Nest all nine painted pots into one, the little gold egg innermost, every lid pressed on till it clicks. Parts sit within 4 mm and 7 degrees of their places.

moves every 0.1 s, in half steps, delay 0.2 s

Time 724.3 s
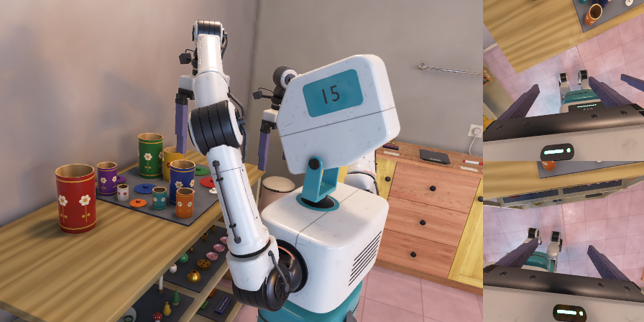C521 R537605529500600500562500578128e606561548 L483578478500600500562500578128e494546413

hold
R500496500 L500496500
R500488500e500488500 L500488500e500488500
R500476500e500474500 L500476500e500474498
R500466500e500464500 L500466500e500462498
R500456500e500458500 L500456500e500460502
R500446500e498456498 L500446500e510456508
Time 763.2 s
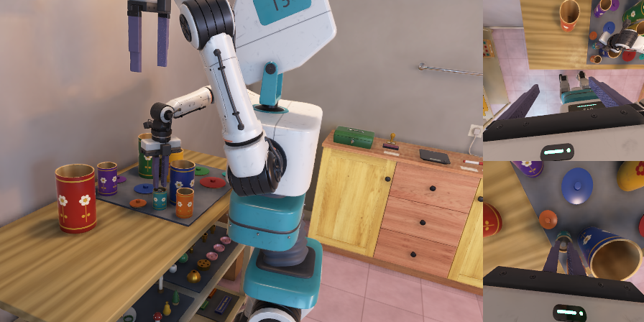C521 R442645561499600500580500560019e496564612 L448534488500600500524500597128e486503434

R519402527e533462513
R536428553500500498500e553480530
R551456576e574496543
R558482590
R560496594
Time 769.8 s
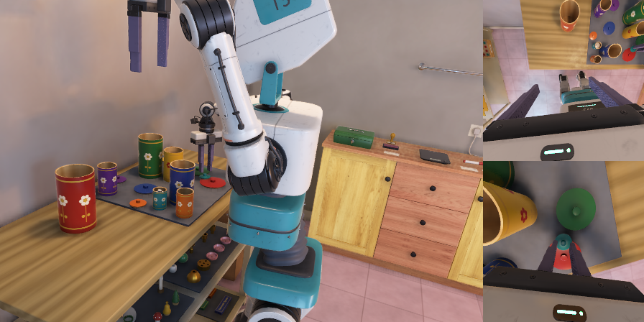C521 R477657632503600495580500560031e548574629 L448534488500600500524500597128e486503434

hold
R500518500
R500532500500500498469
R500526500
R500510500500500500500
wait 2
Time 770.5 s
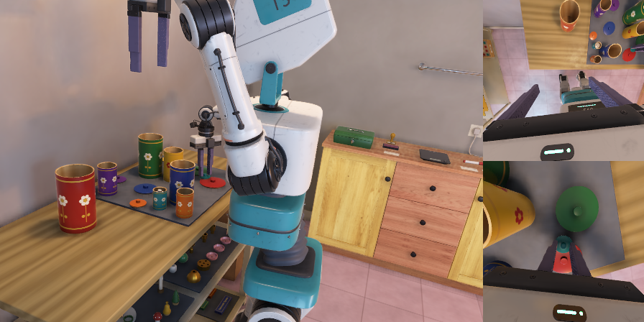C521 R477662632504600495580500560031e547574629 L448534488500600500524500597128e486503434

hold
hold
hold
R500482500
R498460496
R489438478
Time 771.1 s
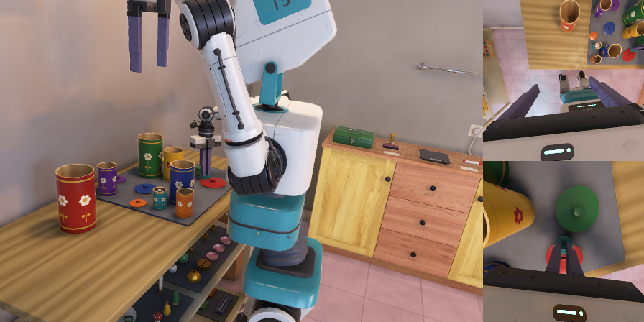C521 R477662632504600495580500560013e547574629 L448534488500600500524500597128e486503434

R480424459500500500500
R472420441502500500500
R467426431e472476499
R465430425500500500500e460470498
R463430425500500502500e458470496
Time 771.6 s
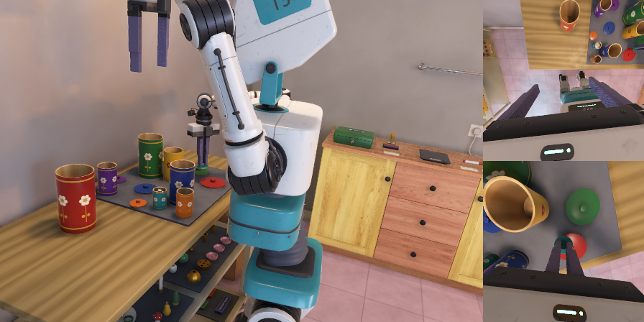C521 R473645624503600496580500560013e546572629 L448534488500600500524500597128e486503434

R463430425e454470494
R463432423500500500500e448464490
R461444417500500500500
R456458412
R454478408500500502500
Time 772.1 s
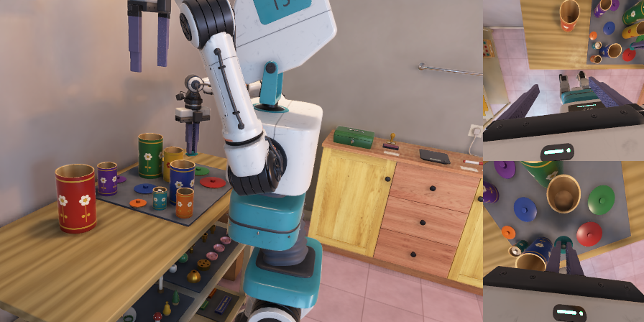C521 R463626604502600497580500559013e534563628 L448534488500600500524500597128e486502434

R452494404
R452500402500500502500e422474463
R452502404e422472455
R456512410500500502500
R463530421
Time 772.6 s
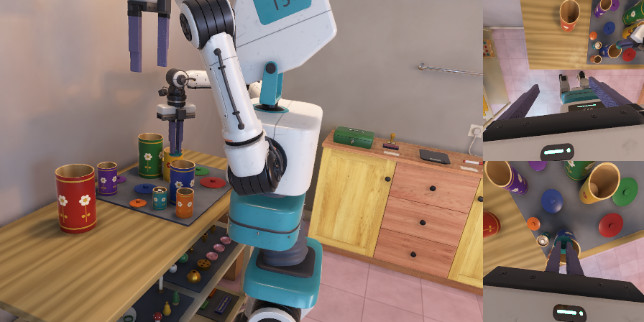C521 R451620579502600499580500559013e513555620 L448534488500600500524500597128e486503434

R474560447500498502500
R487582474
R496582492500500502500
R498566498
R498542500500500502500
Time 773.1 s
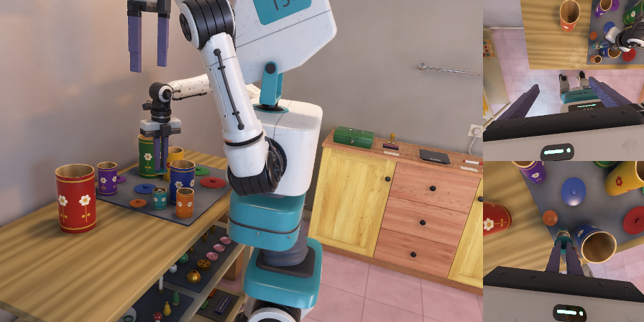C521 R442632561501600500580499560013e497557611 L448534488500600500524500597128e486503434

R500520500
R502508500
Re500492498
R500500502
hold
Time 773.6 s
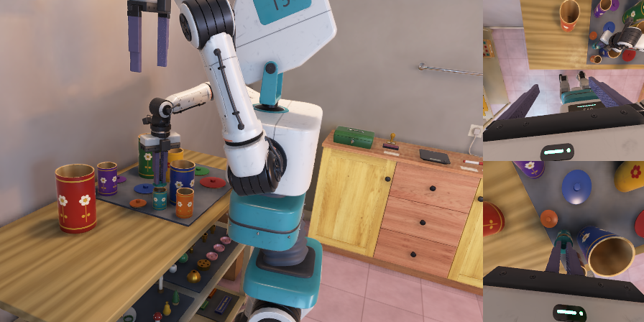C521 R442643561500600500580500560013e496561611 L448534488500600500524500597128e486503434

hold
R500510502
R502520502
R502522500
R500520500
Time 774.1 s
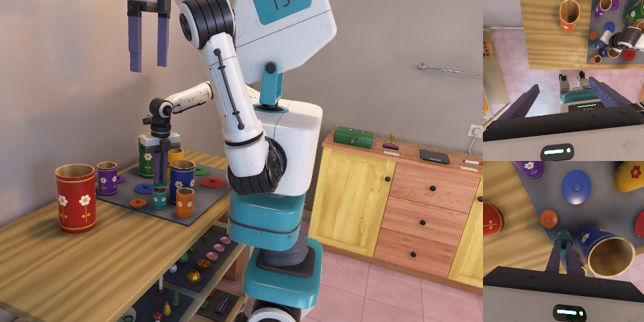C521 R442644561500600500580500560013e496561611 L448534488500600500524500597128e486503434

R502524500
R504530500
R506534502
R506542502
R506544502
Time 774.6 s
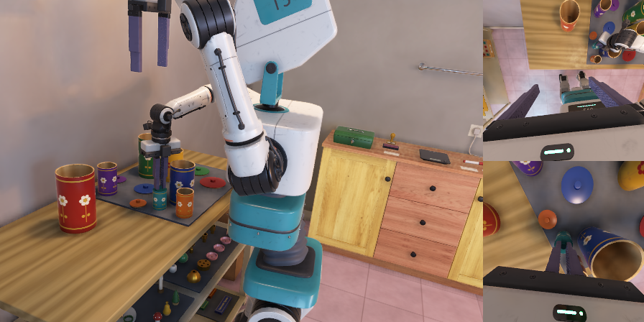C521 R442648561499600500580501560013e496563611 L449534488500600500524500597128e486502434

hold
hold
R504522502500500498500
R502502502500500500500
R500484500500502500500
R500464498500504500500
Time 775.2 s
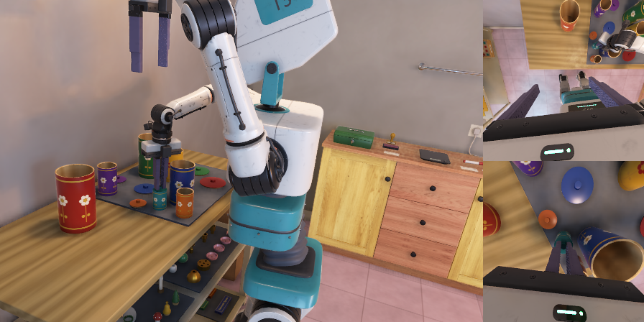C521 R442648561498600500580501560013e496563611 L449534488500600500524500597128e486503434

R501434484500510500500
R505416470500516500500e495454484
R512414449502520500500
R521420435500520500500
R542430438500520498500
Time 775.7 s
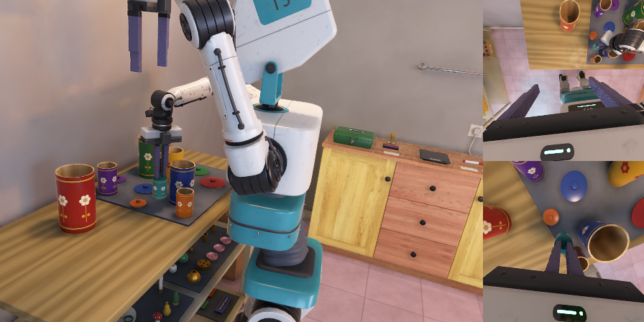C521 R443633557498600501585501552013e496557610 L448534488500600500524500597128e486503434

R562442456500520498500
R578462491500520500500
R585482525498518500500e560488540
R567502535498514498500
R541516528500510498500
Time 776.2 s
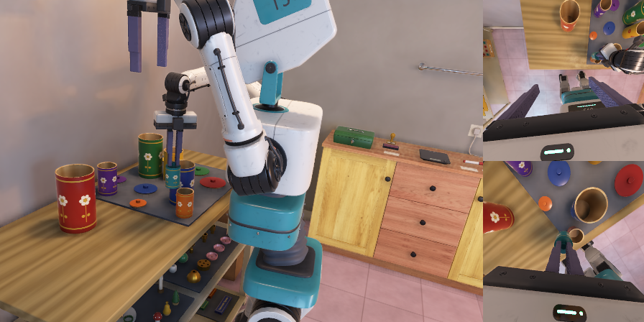C521 R458618547498600502594501535013e498547608 L448534488500600500524500597128e486502434

R519520515500506498500
R506516506
R500508500
R498504500
hold
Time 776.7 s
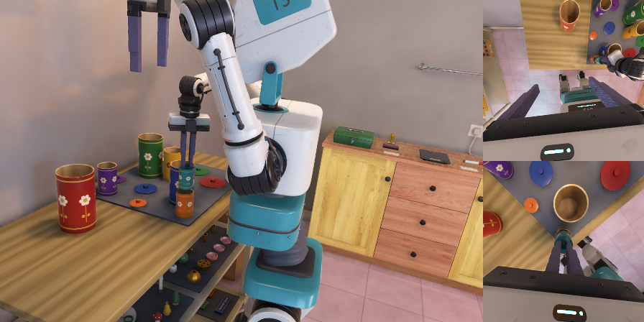C521 R466621552499600501596501529013e507548614 L448534488500600500524500597128e486503434

hold
hold
R500510500
R502524500
R502532500
R500538502
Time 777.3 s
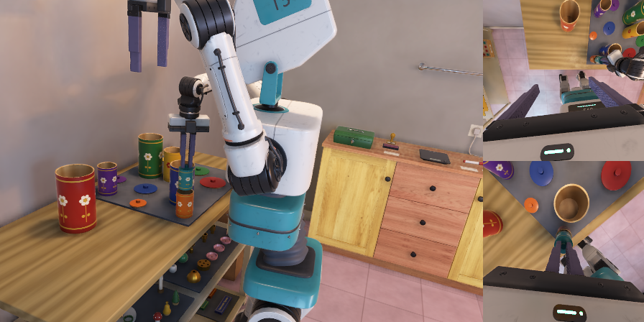C521 R466622552499600501596501529013e506549614 L448534488500600500524500597128e486503434

R500556502
R500574500e486526501
R500576500e486526501
R500566500e488526500
R502544500
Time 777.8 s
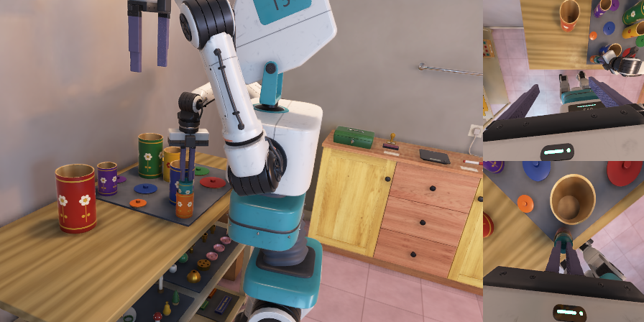C521 R466636552499600501596501529013e504554615 L448534488500600500524500597128e486503434

R502524500500500500510
R500510500500500500507
hold
hold
hold
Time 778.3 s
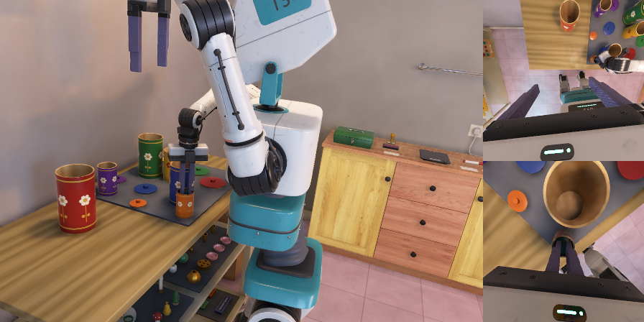C521 R466647552499600501596501529013e502559615 L448534488500600500524500597128e486503434

R500500500
hold
hold
R500482500
R498460500500500498500
R492436502502500498500
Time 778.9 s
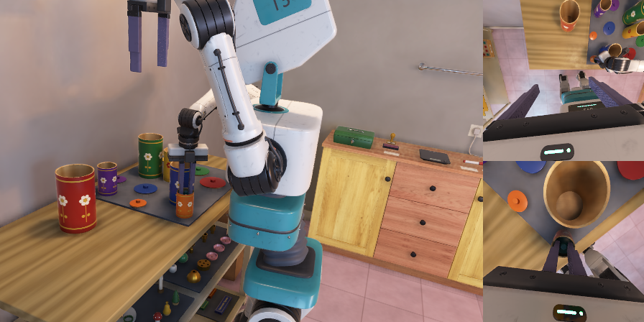C521 R466647552499600501596501529020e502559615 L448534488500600500524500597128e486503434

R480418507504500500512
R460412510504500502500e499458484
R441420514506500502500e489460478
R419450519506500502500e473478471
R403488524506500502500e461498470
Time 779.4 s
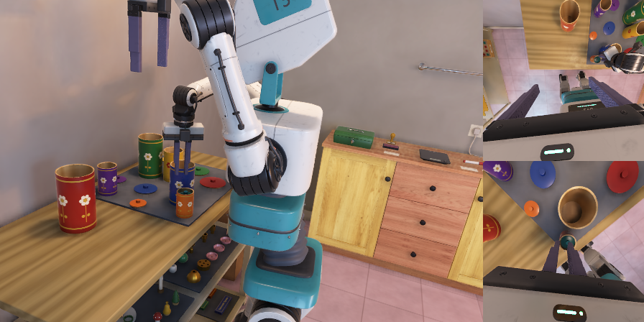C521 R460627554499600503596500529024e503551613 L448534488500600500524500597128e486503434

R405530524e455516470
R415562521504500502500
R427582519506500504500
R437592517506500504500
R445598514506500504500
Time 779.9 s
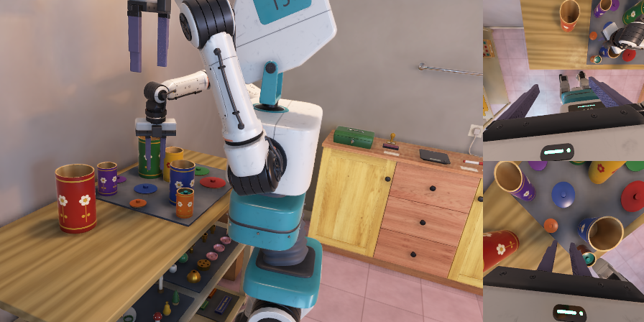C521 R436631559498600508596499529032e493552606 L448534488500600500524500597128e486502434

R449598514506500504500
R462586509504500504500
R476568505
R488544502
R496524502502500502500
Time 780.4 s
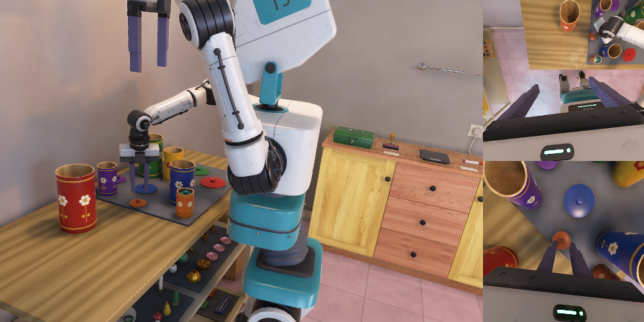C521 R423655563497599513596499528032e483564598 L448534488500600500524500597128e486502434

R500510500
hold
hold
hold
R500518500
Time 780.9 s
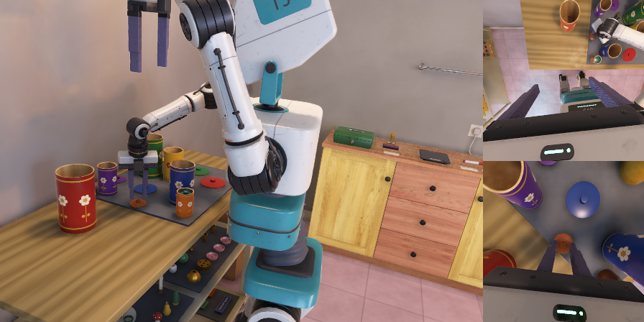C521 R422659563496599513596500528032e481568597 L448534488500600500524500597128e486502434

R500532500500500500468
R502526500
R500510498
hold
hold
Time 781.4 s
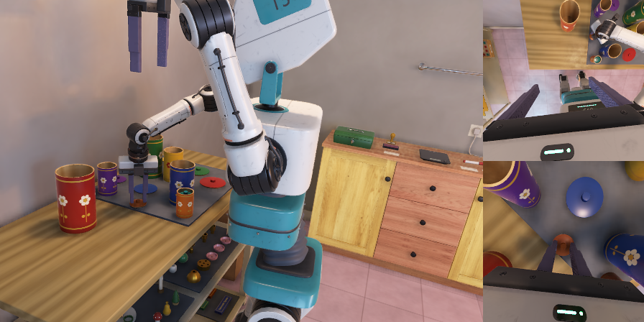C521 R422664563496599513596500528026e481570597 L448534488500600500524500597128e486502434

hold
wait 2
R502486498e502482500
R506470492e504476502
R519456471e504470500
R534448451e502468496
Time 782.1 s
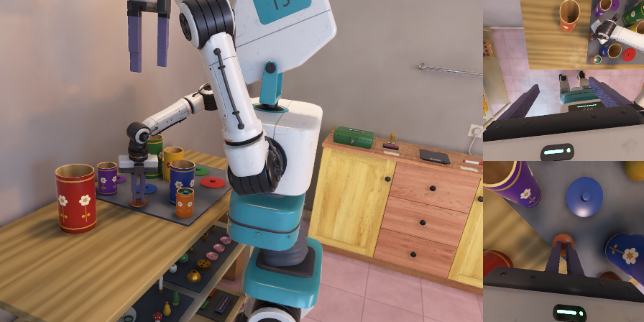C521 R422662562496599513596500529014e481569596 L448534488500600500524500597128e486502434

R548442438e504462496
R560438440
R570438451
R577438463
R585444483
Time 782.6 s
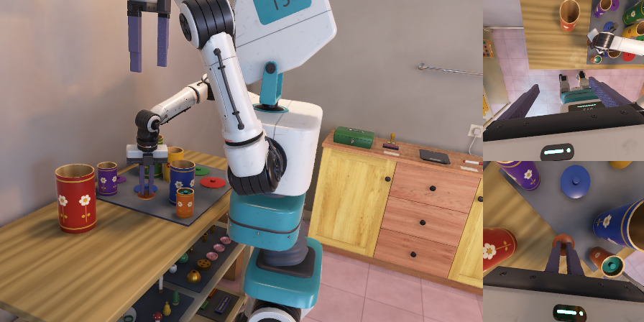C521 R434647549495599514596501529014e482560596 L448534488500600500524500597128e486503434

R592452500
R595466520
R589482533e556482550
R567502531
R541516522
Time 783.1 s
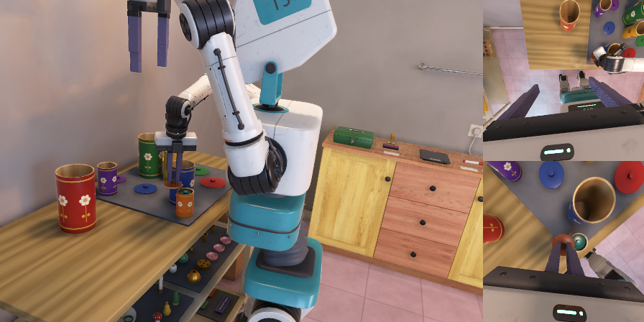C521 R458634548495599513596501529014e491551604 L448534488500600500524500597128e486503434

R516520511500500498500
R504516504
hold
R500502500
hold
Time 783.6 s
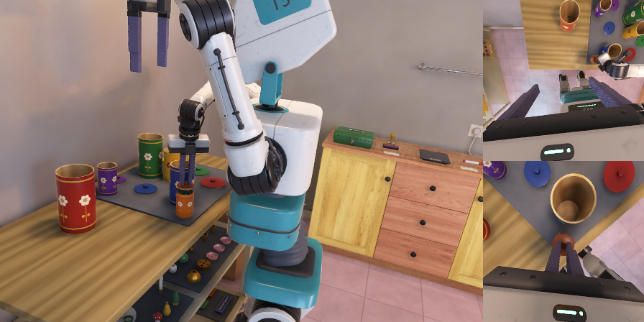C521 R466637552496599513596500529014e498551609 L448534488500600500524500597128e486503434

hold
R500512500
R502524500
R502528500
R500528500
R502530500
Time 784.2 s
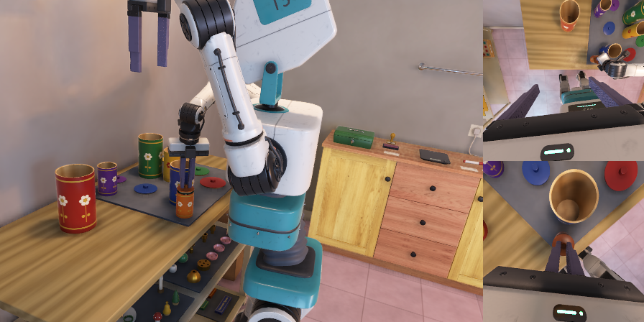C521 R466641552496599513596500529014e497553609 L448534488500600500524500597128e486503434

R504536502
R504538502
hold
hold
hold
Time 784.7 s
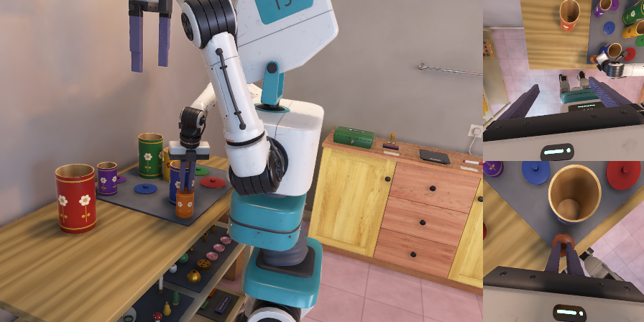C521 R466643552494599514596501529014e496554609 L449534488500600500524500597128e486502434

R502518502498500498500
R500502500500500500500
R496488500
R490476498
R466462495e496476488
R440458494e485476477
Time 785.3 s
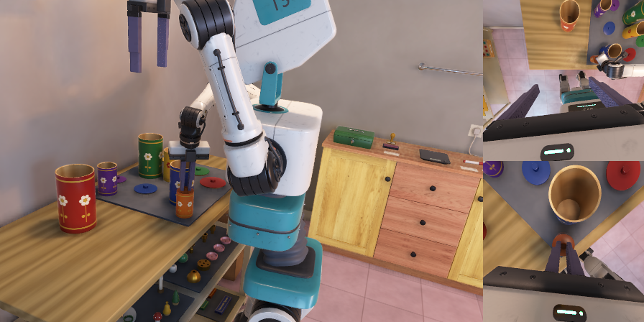C521 R466642552495599514596501529014e496554609 L448534488500600500524500597128e486503434

R418456495e479482473
R408456502
R408456512
R411456520
R415454533
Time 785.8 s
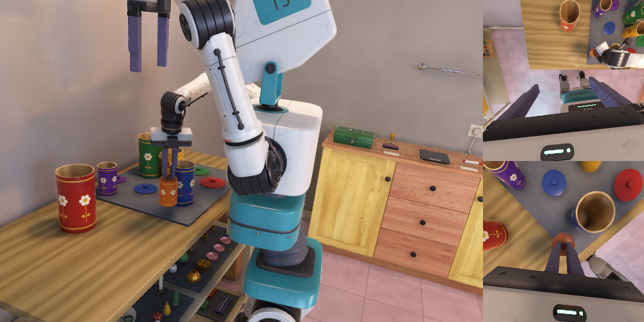C521 R449631551495599514596500529014e492549603 L448534488500600500524500597128e486503434

R422454547
R434452561
R447452572
R459454582e514488509
R471458587e519488513
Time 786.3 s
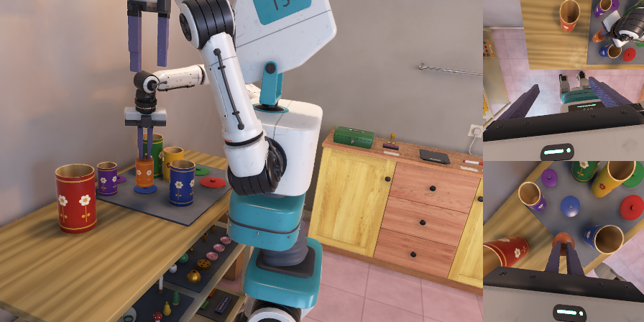C521 R427619562495599514596501529014e489549600 L448534488500600500524500597128e486503434

R484460593
R492462592
R497470578
R500480558
R501488536
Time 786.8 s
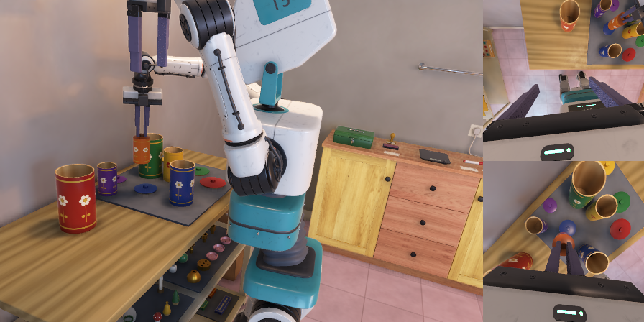C521 R420607586495599514596501529014e494547604 L448534488500600500524500597128e486503434

R501492518
hold
R500500502
hold
R500500500
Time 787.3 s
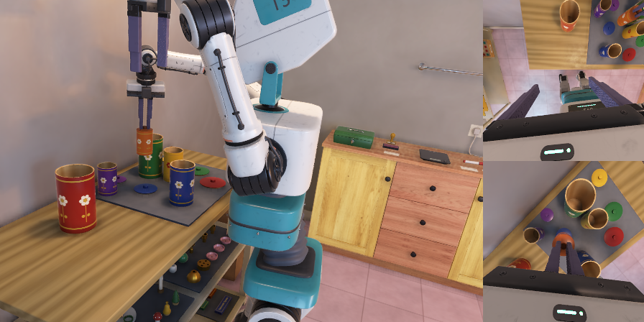C521 R421604595495599514596501529014e496547606 L448534488500600500524500597128e486503434

hold
B500500501
B500500511
B500500529
R498500496 L500500496 B500500545
B500500551
B500500546
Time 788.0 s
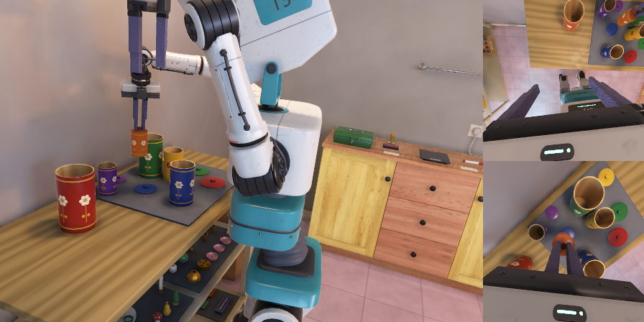C521 R415604588494599514594501534014e492547604 L449534483500600500519500598128e488503432

B500500532
B500500514
R502500504 L500500504
hold
hold
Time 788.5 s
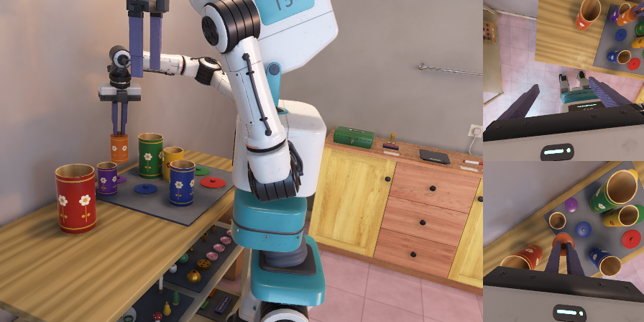C521 R404604571492599514589501545014e476547596 L450534471500600500507500600128e497503425

hold
hold
hold
R498500502
R484502511
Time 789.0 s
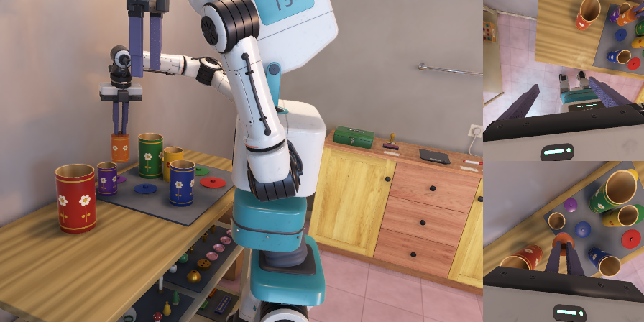C521 R404604572492599513589501545014e476547596 L450534472500600500507500600128e496503425

R469506521
R447512536
R432518547
R442524540
R461526528
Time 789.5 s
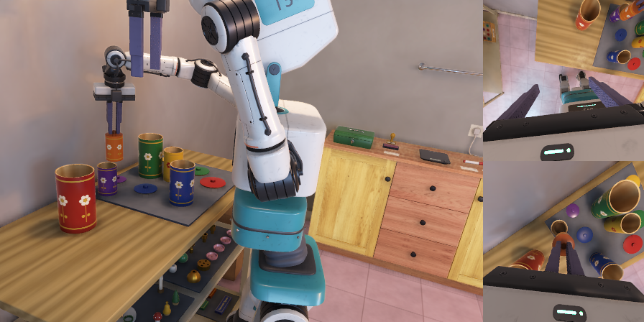C521 R396606578493599513589501545014e473549593 L450534472500600500507500600128e496503425

R480520513
R494514504
hold
R500502500
hold
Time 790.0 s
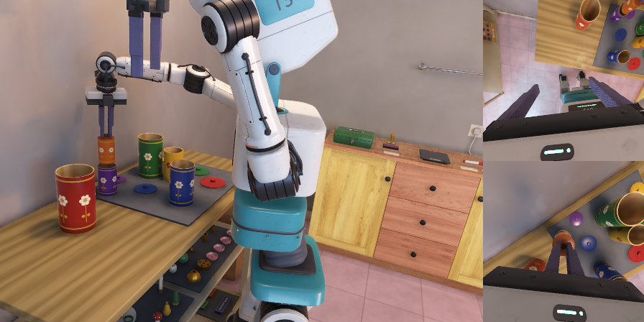C521 R389611583492599513589501545014e467553587 L450534472500600500507500600128e496503425

hold
hold
R502510498
R502522496
R500528498
R500532500
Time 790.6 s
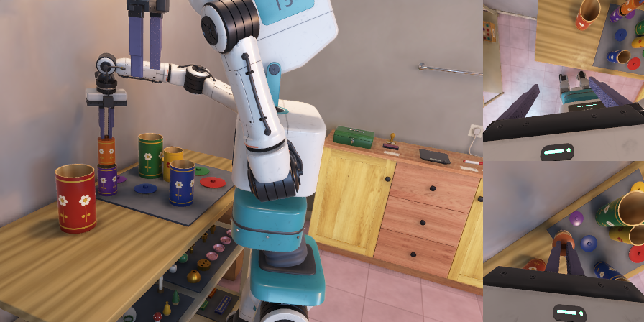C521 R389613583492599513589501545014e468554587 L450534472500600500507500600128e496503425

R500546502
R500564502
R500576500
R500576500
R500568500
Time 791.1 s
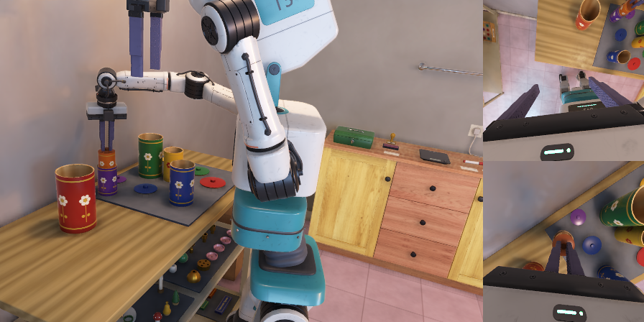C521 R389626583492599513589501545014e467559589 L450534472500600500507500600128e496503425

R500556500
R500538500
R500520500500500500510
R500508500500500500506
hold
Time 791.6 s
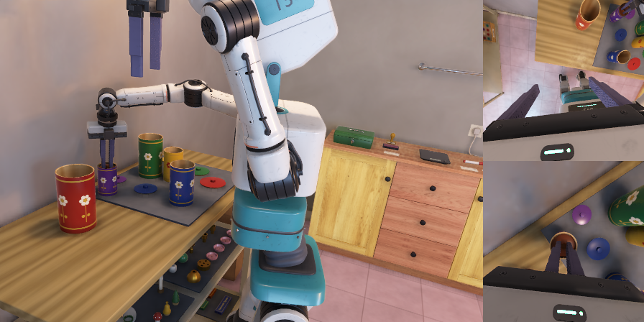C521 R389641583492599513589501545014e467566591 L450534472500600500507500600128e496503425

hold
hold
hold
hold
hold
hold
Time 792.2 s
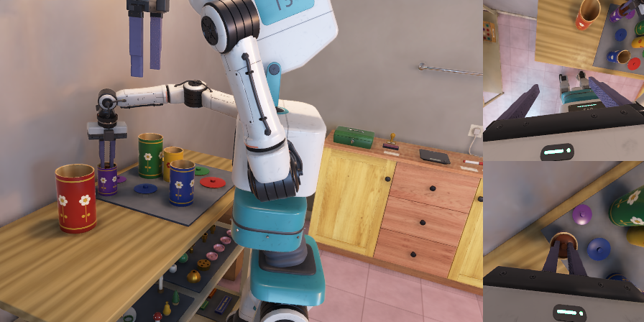C521 R389642583492599513589501545020e467567590 L450534472500600500507500600128e496503425

hold
R500484500
R500464500500500498500
R500444506502500498500
R501440518504500500513
R500458548504500502500
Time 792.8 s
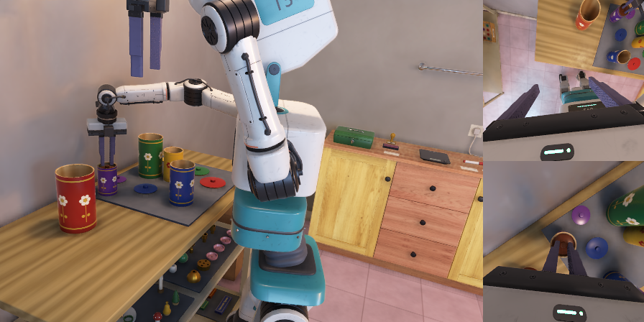C521 R389637583493599513589500545020e467565590 L450534472500600500507500600128e496503425

R501482578504500504500
R502500592504500502500
R502514590504500502500
R501544570506500504500e509516520
R502576550506500504500
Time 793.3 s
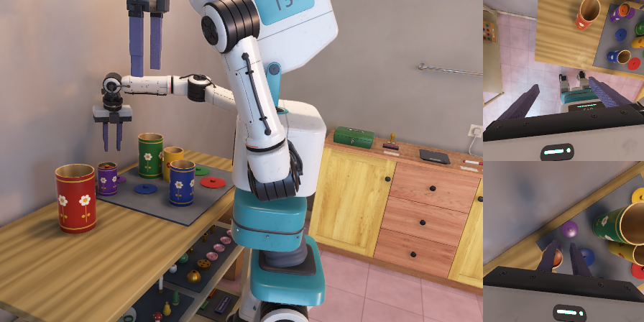C521 R389630600491598517589500545033e470562594 L450534472500600500507500600128e496503425

R501596532506500502500
R499598522506500502500
R498584510504500504500
R500564504
R500538502502500502500
